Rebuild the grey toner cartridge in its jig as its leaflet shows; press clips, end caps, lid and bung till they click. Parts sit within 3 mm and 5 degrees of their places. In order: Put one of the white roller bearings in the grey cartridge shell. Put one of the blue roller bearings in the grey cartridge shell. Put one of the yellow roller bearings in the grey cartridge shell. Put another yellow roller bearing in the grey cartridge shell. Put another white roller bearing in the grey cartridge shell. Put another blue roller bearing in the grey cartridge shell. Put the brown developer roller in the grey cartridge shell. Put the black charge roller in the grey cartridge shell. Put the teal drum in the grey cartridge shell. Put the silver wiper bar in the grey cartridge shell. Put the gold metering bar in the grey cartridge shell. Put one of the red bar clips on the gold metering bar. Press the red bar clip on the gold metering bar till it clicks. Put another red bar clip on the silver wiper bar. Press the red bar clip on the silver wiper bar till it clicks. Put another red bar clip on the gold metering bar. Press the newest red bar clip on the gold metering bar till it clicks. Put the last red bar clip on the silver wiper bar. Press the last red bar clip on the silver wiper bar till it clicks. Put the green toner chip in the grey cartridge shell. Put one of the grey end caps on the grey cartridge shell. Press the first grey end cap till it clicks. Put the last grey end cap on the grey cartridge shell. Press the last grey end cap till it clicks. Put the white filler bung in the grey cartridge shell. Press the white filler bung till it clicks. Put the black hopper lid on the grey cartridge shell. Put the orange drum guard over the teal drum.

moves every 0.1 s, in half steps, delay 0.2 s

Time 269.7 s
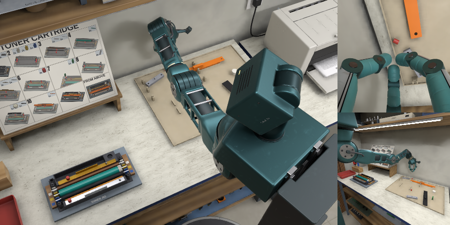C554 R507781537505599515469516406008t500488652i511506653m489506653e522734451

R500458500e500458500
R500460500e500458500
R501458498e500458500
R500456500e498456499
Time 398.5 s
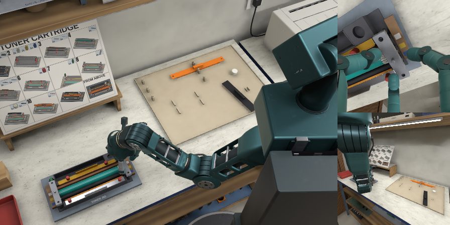C554 R472792414498600503586503448042t500471653i526515653m474515652e541772393

R502510501
R498514499
R498516499
R500520500m500500501
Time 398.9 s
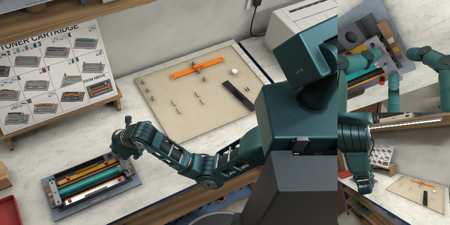C554 R474794415498600503586503448042t500471653i526515653m474515652e543773394

R500520500t500499500m500500502
Rm499501504
Rm500500504
R499518504
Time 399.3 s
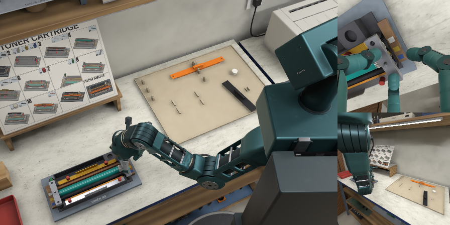C554 R474794415497600502586504448041t500471652i526515653m476514651e544774393

Rm497502504
R501508506m494504504
R503496510502502497500m491505504
R515480523502508497500t500501500m490506503
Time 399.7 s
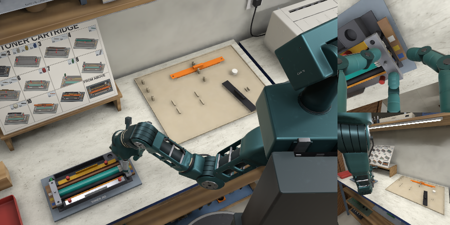C554 R474794415498600502586503449041t500470652i526515653m477513652e544773394

R531464542501514498500m491505501
R552468568502524501500m500500498
R567484588500532500500m505497497
R576498597498536499500m506496498
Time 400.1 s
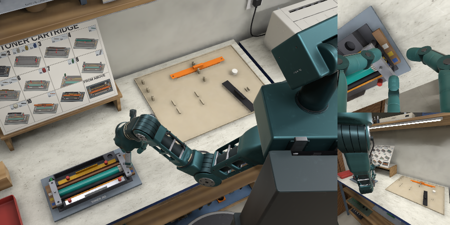C554 R478789421499600502582502442048t500471652i526515653m467519655e543773396

R576502597500536500500
R577502595500536500500
R578500594498538499500
R578500594500538500500m501499500
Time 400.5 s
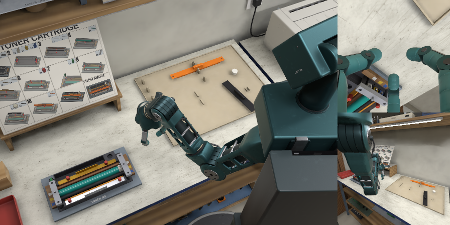C554 R495788441499600502564502423043t500471652i526515653m473515653e549775402

R578502594501536498500
R581502593501536498500
R582500591501536498500
R582500591500534500500
